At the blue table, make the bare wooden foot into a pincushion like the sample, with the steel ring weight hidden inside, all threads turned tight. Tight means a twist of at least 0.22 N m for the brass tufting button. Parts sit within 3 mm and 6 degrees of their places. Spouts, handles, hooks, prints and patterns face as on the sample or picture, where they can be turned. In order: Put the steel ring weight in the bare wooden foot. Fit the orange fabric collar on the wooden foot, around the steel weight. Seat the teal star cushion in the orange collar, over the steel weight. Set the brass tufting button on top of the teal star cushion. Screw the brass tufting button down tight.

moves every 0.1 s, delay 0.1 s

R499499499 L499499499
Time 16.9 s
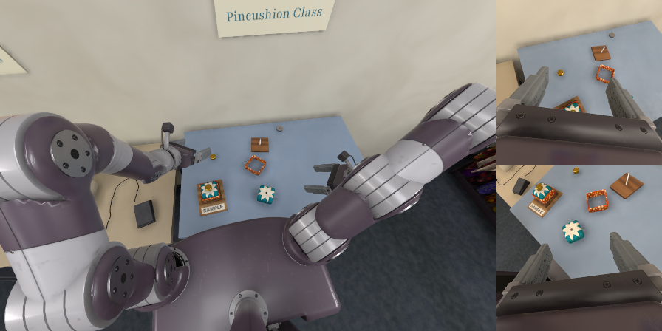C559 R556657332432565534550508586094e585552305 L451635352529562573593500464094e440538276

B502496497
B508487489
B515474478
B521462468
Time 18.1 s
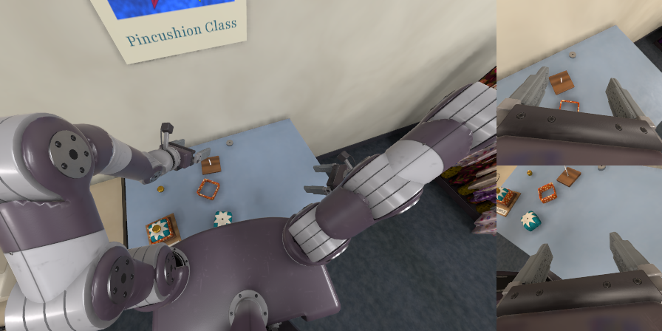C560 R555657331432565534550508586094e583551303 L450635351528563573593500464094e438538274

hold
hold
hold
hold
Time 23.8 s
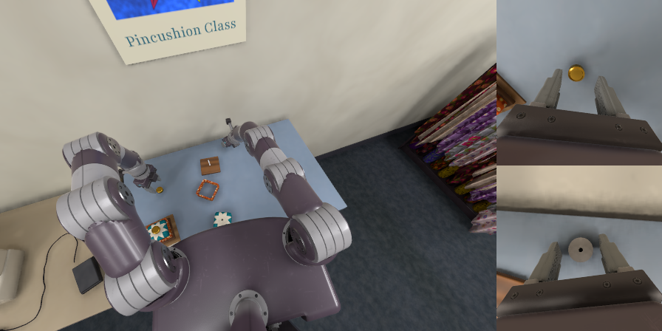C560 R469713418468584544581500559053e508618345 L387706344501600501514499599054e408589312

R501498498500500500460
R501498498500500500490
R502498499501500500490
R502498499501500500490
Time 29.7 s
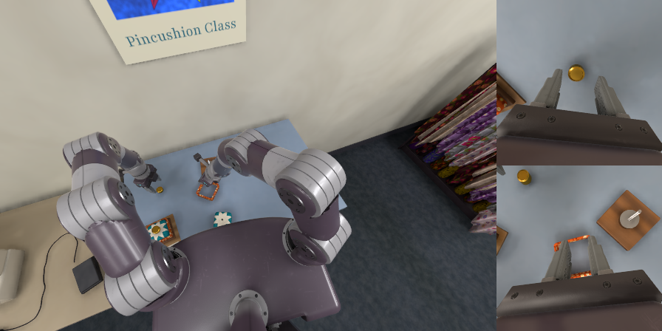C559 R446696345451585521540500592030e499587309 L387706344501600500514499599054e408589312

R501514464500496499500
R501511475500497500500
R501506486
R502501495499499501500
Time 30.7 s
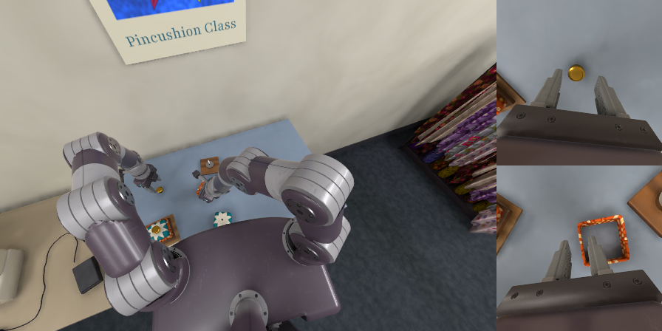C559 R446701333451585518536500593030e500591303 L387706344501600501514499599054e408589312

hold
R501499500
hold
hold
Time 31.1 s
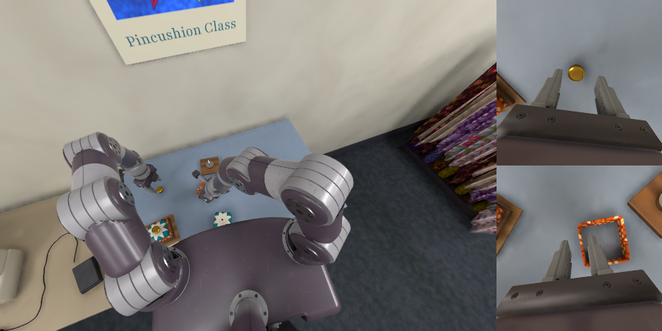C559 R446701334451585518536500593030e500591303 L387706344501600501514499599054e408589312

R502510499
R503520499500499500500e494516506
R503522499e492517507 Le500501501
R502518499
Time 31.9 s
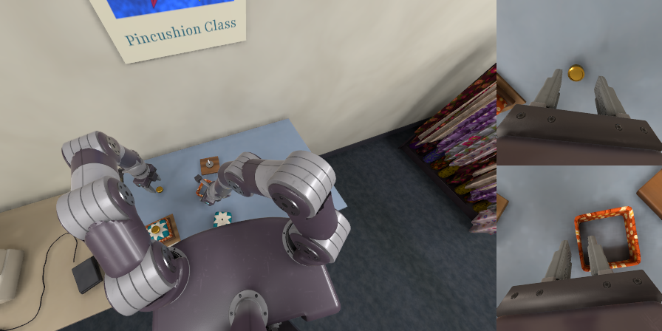C559 R446710334451585518535500594030e498599305 L387705344500600501514499599054e408588313

hold
R501500500500500500470
hold
hold
hold
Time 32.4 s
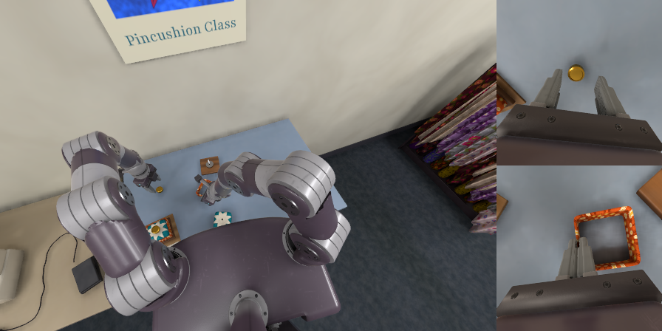C559 R446711334451585518535500594004e498599305 L387706344501600500514499599054e408588312

hold
hold
R502486501
R502473505500499500500
R502466511500493500500
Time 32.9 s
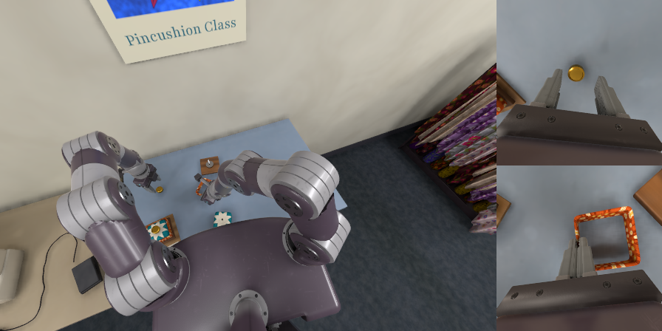C559 R446705335451585518534500594004e499594305 L387706344501600500514499599054e408588312

R502465518500486500500
R504469526500483500500
R505477532499483499500
R506487538499483499500
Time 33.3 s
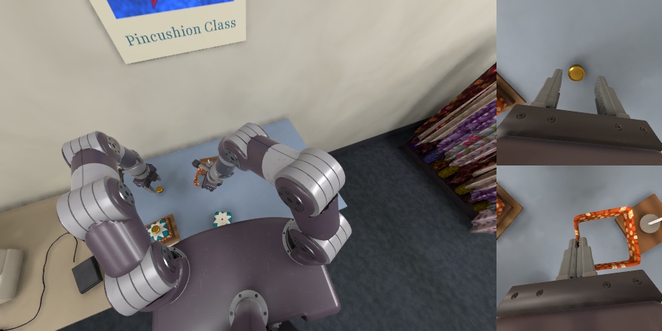C559 R447692345448585506512500599004e498581318 L387706344501600501514499599054e408588313

R507495542500483500500
R508499541501484501500
R508500538501485500500
R506500532501487500500
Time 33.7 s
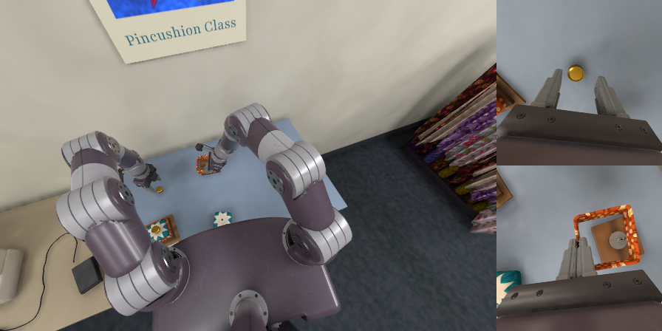C560 R450692364448585492486501599004e501585333 L387705344500600501514499599054e408588312

R505500524501490500500
R503499512501495500500
R502498503
hold
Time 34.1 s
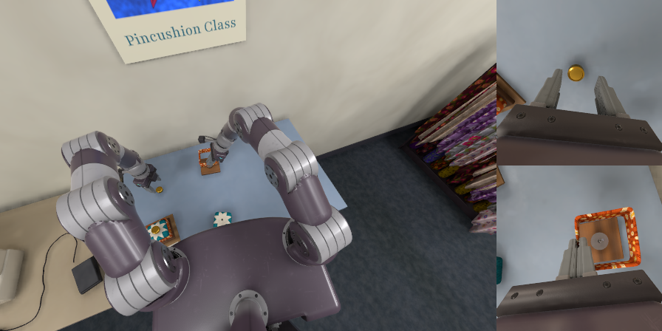C560 R451692369449585489479500598004e502589337 L387706344501600501514499599054e408588312

hold
R500509499500499500500
R499519499
R499524500
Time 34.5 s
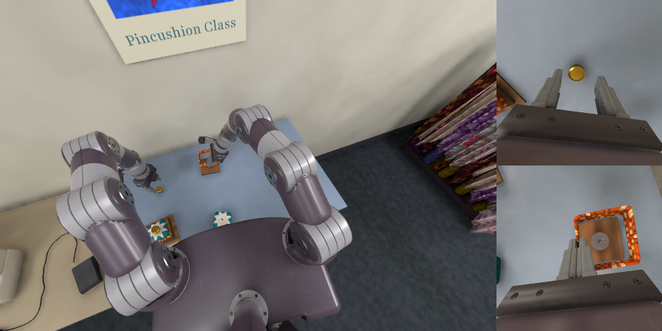C560 R450697369449585488478501598004e501593338 L387706344501600501514499599054e408588312

R500523500
R501520499
R501517499
R501512499
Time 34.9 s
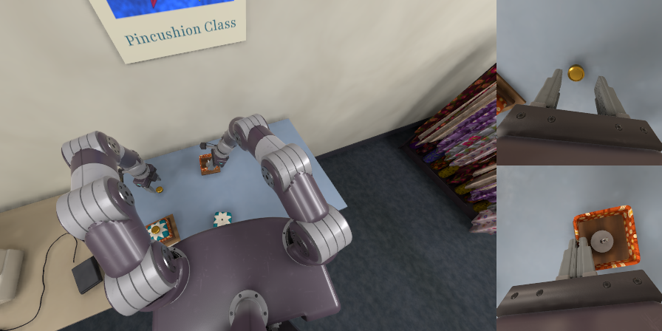C560 R450705369449585488478500598004e501602339 L387705344500600501514499599054e408588312

R501507499
R501503499
hold
hold
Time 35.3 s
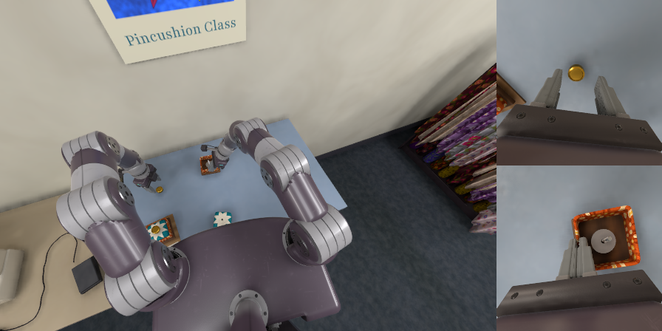C560 R450707369448585489478500598004e501604339 L387705344501600501514499599054e408588312

R502499499500500499514
hold
hold
hold
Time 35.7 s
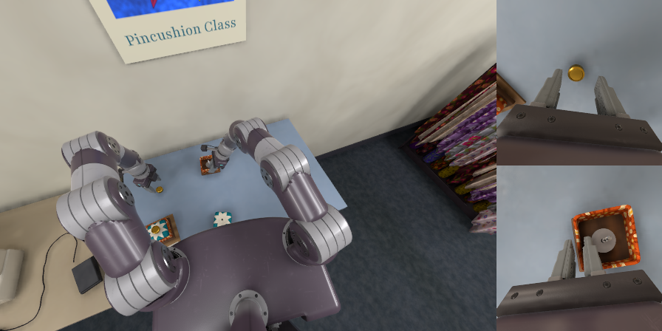C560 R450707369449585489478500598018e501604339 L387706344501600500514499599054e408588312

R501498499
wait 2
R501499499
hold
R501492499
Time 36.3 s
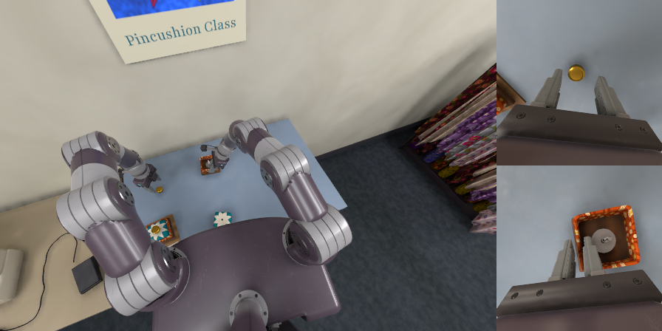C560 R450707369449585489478500598018e501603339 L387706344501600501514499599054e408588312

R501478499
R502467494500501500500
R505462484500502500500
R508470471500503500500
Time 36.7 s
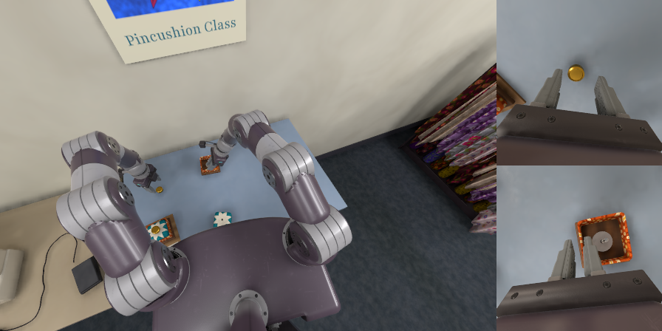C560 R451695366449585490480500598018e501591336 L387706344501600500514500599054e408588312

R511485458500504500500
R513496450499505499540
R515499448499505499540
R515500447500505499540
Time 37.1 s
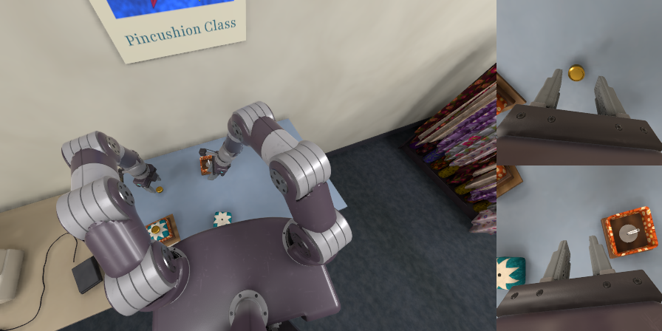C560 R455691347449586494487500599058e502579326 L387706344501600500514500599054e408588312

R515500447500505499536
R515500447499505499500
R515500447499505499500
R515503448499505499500
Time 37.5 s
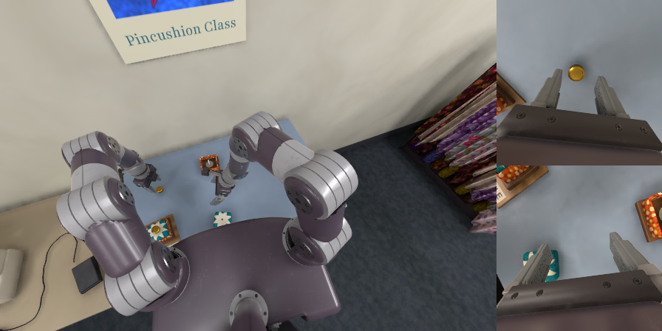C559 R462692323450587499497500600094e504576311 L387706344501600500514500599054e408588312

R514508449499505499500
R512511456500504500500e497506475
R510510466500504500500e493506484
R507507479
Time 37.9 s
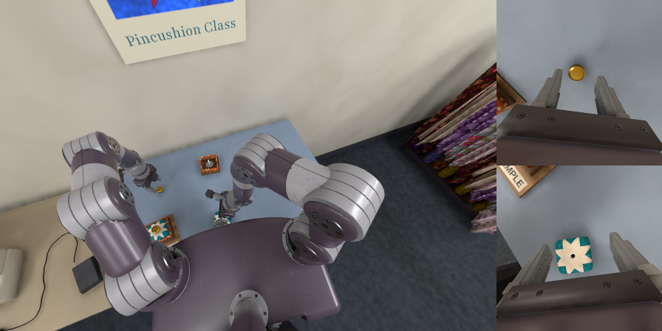C559 R466696307451587502503499600094e504578300 L387706345501600501514499599054e407589313

hold
hold
hold
hold
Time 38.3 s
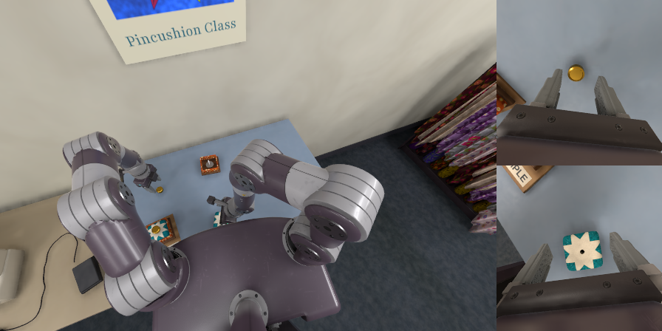C559 R467697305451587502503500600094e504578298 L387706345501600500514499599054e407589313

R502509499e493509507
R503519500e489518511 Le500500501
R503522501e489521511 Le500500502
R502519500
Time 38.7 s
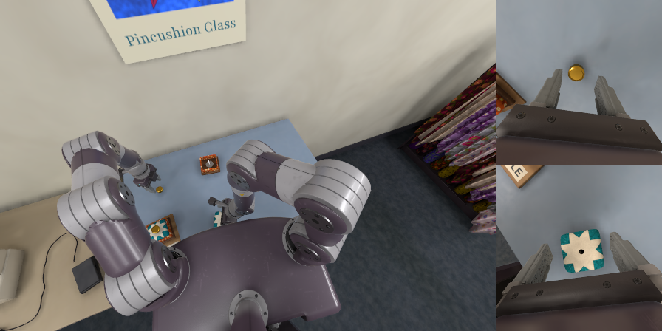C559 R468703305451587501503500600094e500584302 L387705345500600501514499599054e407588313

R501511499
hold
hold
hold
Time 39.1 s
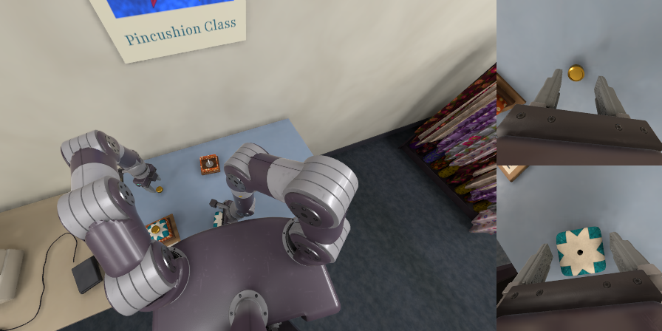C559 R468706305451587502503500600094e499587302 L387705345500600501514499599054e407588313

R501500500500500500460
R501500500500500500460
R501499499500500500460
R501499499500500500490
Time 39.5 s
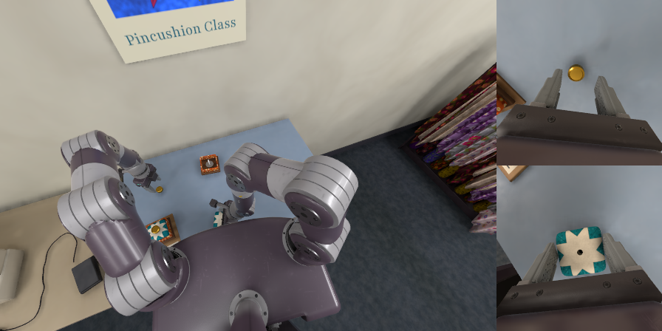C559 R468706305451587502503500600075e499587302 L387705344501600501514499599054e407588313

R501499499500500500490
R501499499500500500490
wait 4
R501485505
R500471512e506473507 Le500501499
R498466525500498500500
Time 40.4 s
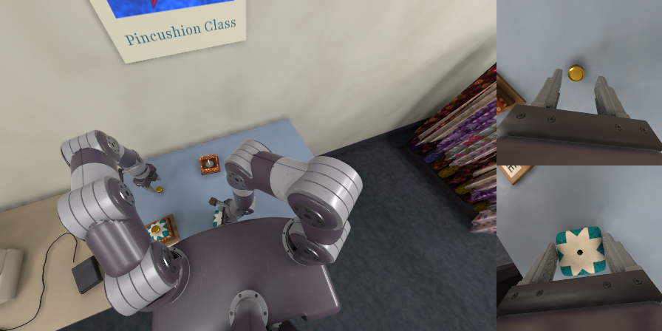C559 R468701308451587502503500600075e501581303 L387706344501600500514500599054e407589313

R496467538500495500500
R496472547500495500500
R496478552500495500500
R496487554500495500500
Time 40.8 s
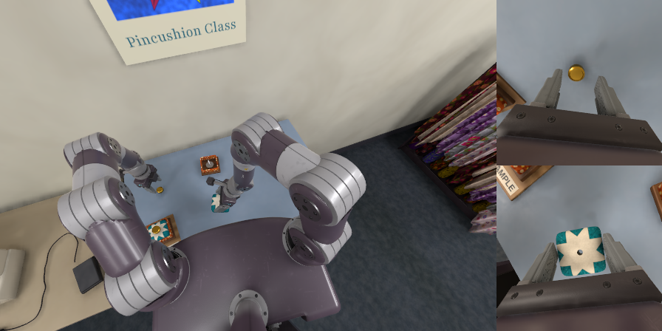C559 R465690326451587497496501600075e504572316 L387707344501600501514499599054e407589313

R496493555501495500500
R496497555501495500500
R495499555501495500500
R495500555501495500500
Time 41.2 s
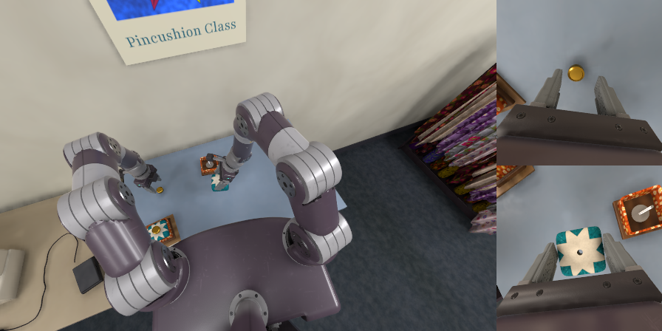C560 R463688350452587493488501599075e505575330 L387707344500600501514499599054e407589312

R495499555501496500500
R495499555501496501500
R496499552501495501500
R497499542502496500500
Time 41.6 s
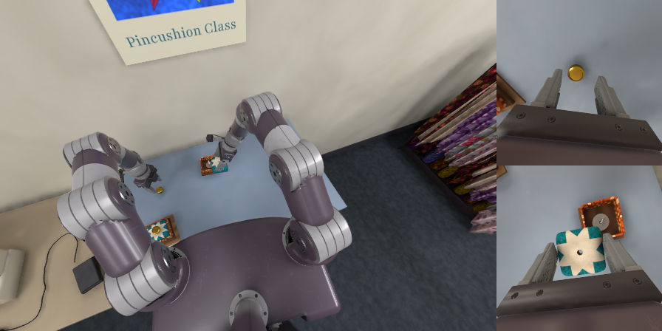C560 R461689373452587489481501598075e507584340 L387707344500600501514499599054e408589312

R498498530502498500500
R498498515
hold
hold
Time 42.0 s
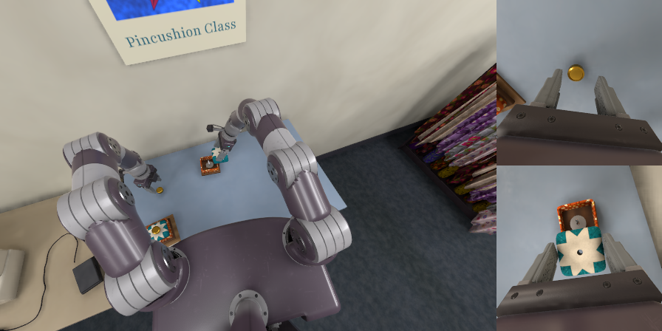C560 R460689382452587490479500598075e508590343 L387707344500600501514499599054e407589312

hold
R488499496500499500500
R476499493
R469500491500499500500
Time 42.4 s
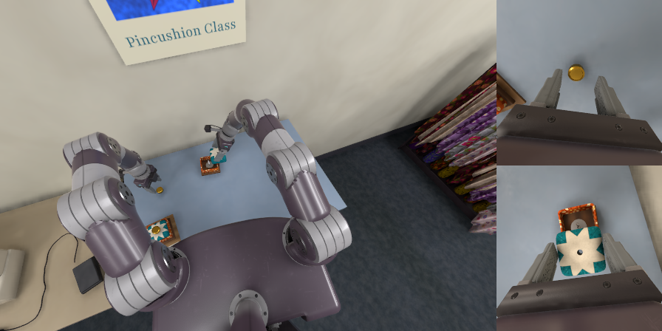C560 R453689380453588489478500598075e504591342 L387707344500600500514499599054e407589312

R468500492500498501500
R477506494
R488511496
R496512498
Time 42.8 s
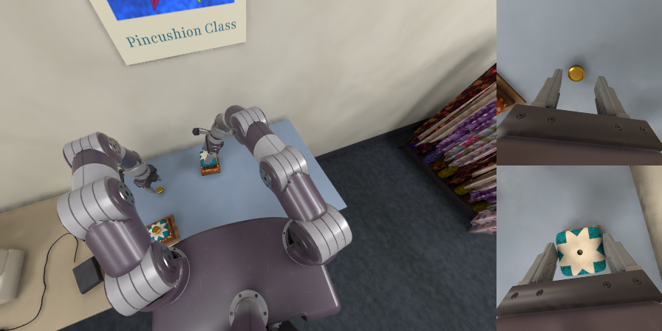C560 R444693378453587488477500597075e499596340 L387707344501600501514499599054e408589312

R500511499
R501510499
R502513499
R502521499
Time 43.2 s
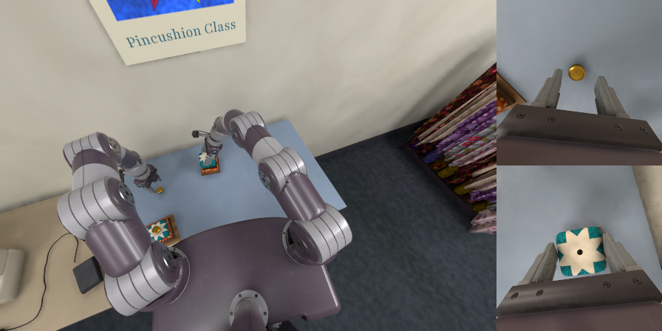C559 R443694380452587489477500597075e498600342 L387706345500600501514499599054e407590314

R503528499
R505532498
R504527497
R504528497
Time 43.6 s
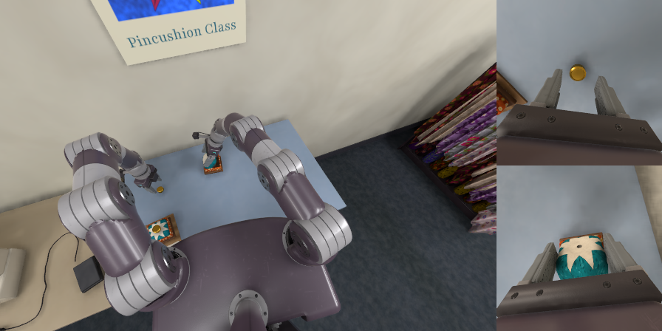C559 R443697381453587490477499597075e498603343 L387706346500600501514499599054e407590315

L500501503499500500500
hold
R500503505500500500500 L500502505500500500500
R500503504500500500500
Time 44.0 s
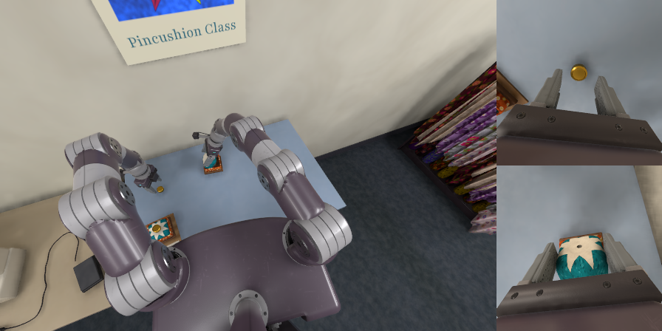C559 R443697381453588490477498597075e498602343 L387707346501600501514499599054e407590315

L501499502
R502502497
hold
R502501497
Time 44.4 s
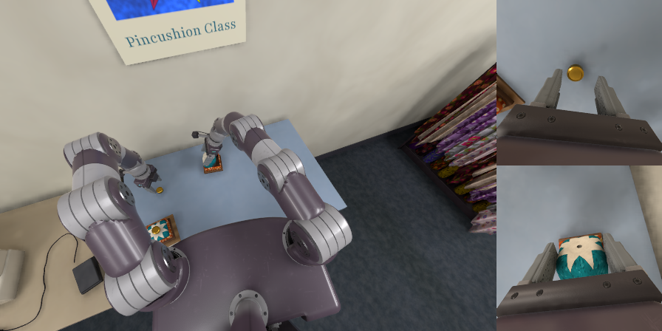C559 R443697381453588491477498597075e498602341 L387707344500600501514499599054e407589313

hold
R501499498
R501491498
R501481498
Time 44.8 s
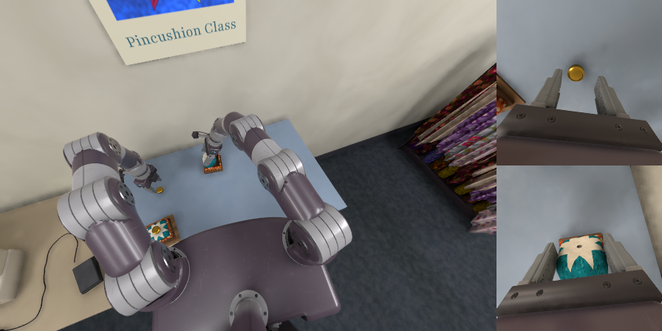C560 R443695380453587490477498597075e498601340 L387707344501600501514499599054e408589312

R501474499
R502474498
R504475499
R508478500499500501500
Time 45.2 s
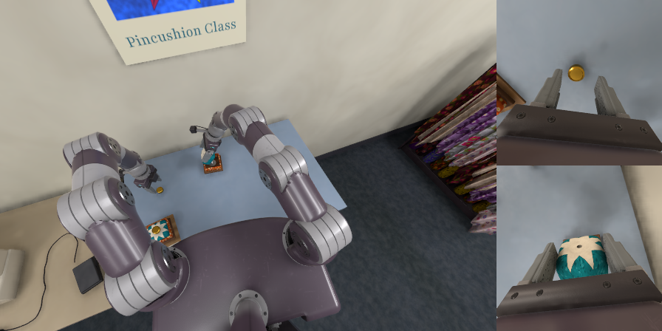C560 R443685380452587491477498597075e499592339 L387707344501600501514499599054e408589312

R523485500498500505500
R539493500497500508500
R549497501496501509500
R552500501496501509500
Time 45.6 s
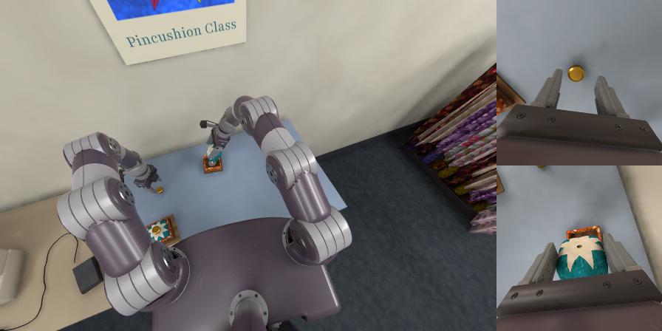C560 R457681381444582488478500598075e509586342 L387707344501600501514499599054e408589312

R547507500497500509500
R538516500497500508500
R522527499
R508535498
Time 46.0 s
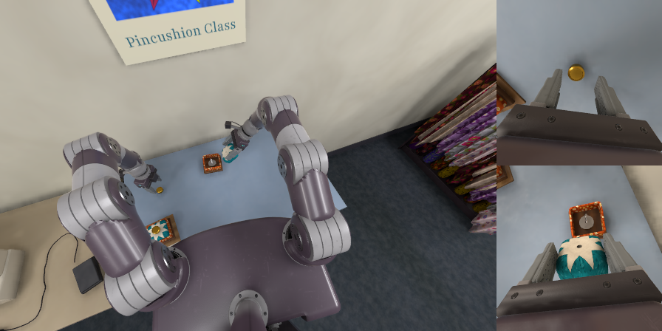C560 R472688381435575485479501598075e520592347 L387707344500600501514499599054e407589312

R502535499
R501529499
R501520498
R501512498
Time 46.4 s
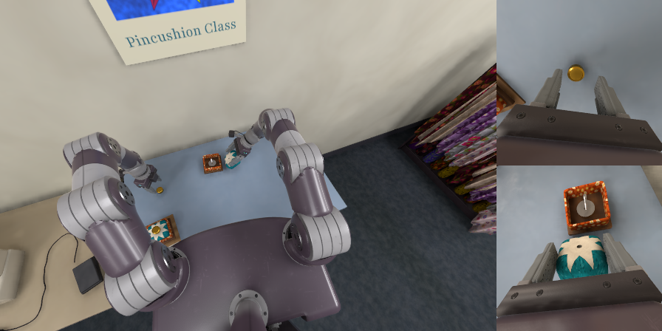C560 R473701381436575485479501598075e521603348 L387707344501600501514499599054e407589312

R500506499
hold
hold
hold
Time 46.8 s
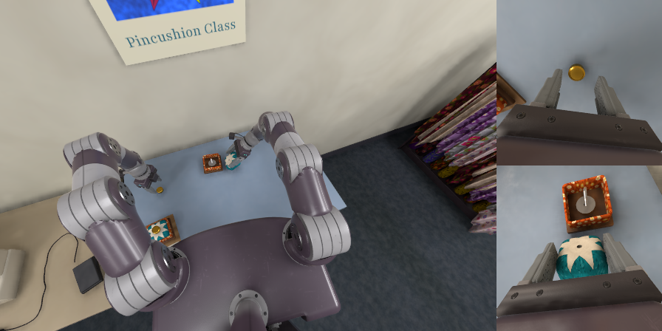C559 R473702382436575485479501598075e521605349 L387707344500600501514499599054e407590313

R501501500500500500509
R502501500501500499500
R503502500501500498500
R505502500501500496500
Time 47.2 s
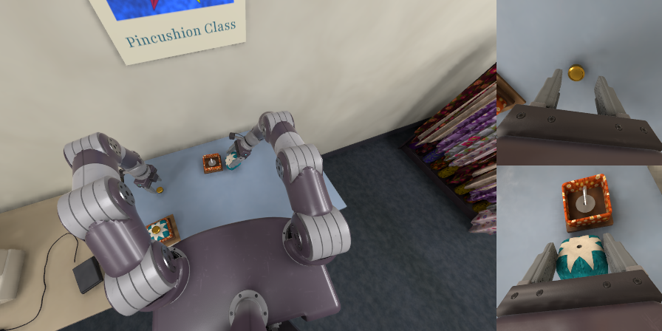C559 R474702382436576486479501598076e521605349 L387707344500600501514499599054e407590313

R507503501501500495500
R508504501501500495500
R508504501502500494500
R508505501502500494500
